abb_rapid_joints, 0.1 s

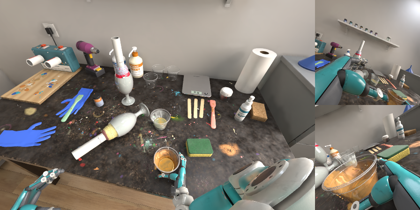R joints 8 38 -82 86 116 95 32, 245 -186 794, 96 18 -21, 19 -98 6, 63, tips 10 -23 71, 14 85 72, 3 85 73, -9 85 70, -20 82 56. L joints 26 55 -58 86 3 57 116, 289 99 940, -28 -96 -5, -89 28 -36, 63, tips 10 8 81, 14 -69 82, 3 -70 83, -8 -70 80, -19 -69 68. Torso joints 392. Head -33 45. Camera 103 -44 1286, 59 -39 -70, -55 -84 0
T_ROB_R: MoveAbsJ [7.8,38.1,-82.1,86.2,115.9,94.7,32.3], vmax, fine, tool0;
T_ROB_R: g_MoveTo 63.4;
T_ROB_R: Set_thumb [10.2,-23.2,71.3];
T_ROB_R: Set_index [13.6,84.8,72.0];
T_ROB_R: Set_middle [2.8,85.4,72.9];
T_ROB_R: Set_ring [-8.6,85.5,70.4];
T_ROB_R: Set_little [-19.9,81.6,56.2];
T_ROB_L: MoveAbsJ [25.8,55.3,-57.6,85.5,2.6,57.3,116.5], vmax, fine, tool0;
T_ROB_L: g_MoveTo 63.4;
T_ROB_L: Set_thumb [9.9,7.6,81.3];
T_ROB_L: Set_index [13.9,-69.4,82.1];
T_ROB_L: Set_middle [2.6,-69.7,82.7];
T_ROB_L: Set_ring [-8.3,-70.2,80.2];
T_ROB_L: Set_little [-18.6,-68.6,67.6];
Set_torso [392.2];
Set_head [-33.3,44.7];

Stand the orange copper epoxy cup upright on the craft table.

T_ROB_R: MoveAbsJ [5.4,39.7,-82.5,88.2,114.4,96.6,33.0], vmax, fine, tool0;
T_ROB_R: Set_thumb [9.6,-23.6,71.1];
T_ROB_R: Set_index [13.6,85.2,71.3];
T_ROB_R: Set_middle [2.7,85.6,72.7];
T_ROB_R: Set_ring [-8.6,85.6,70.3];
T_ROB_R: Set_little [-19.8,82.0,56.3];
